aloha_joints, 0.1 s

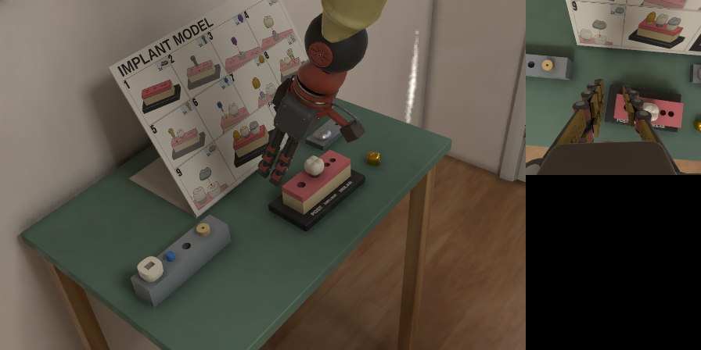R joints -6 38 41 76 0 0 -3, 722 73 112, 41 4 -91, 14 -99 2, 30. Torso joints 417. Camera 170 646 747, 55 -54 -64, -74 -66 -9
[-0.103, 0.660, 0.718, 1.334, 0.002, -0.001, -0.047, 0.23, 0.417]

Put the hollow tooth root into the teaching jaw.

[-0.163, 0.771, 0.621, 1.219, 0.001, 0.228, -0.107, 0.23, 0.417]
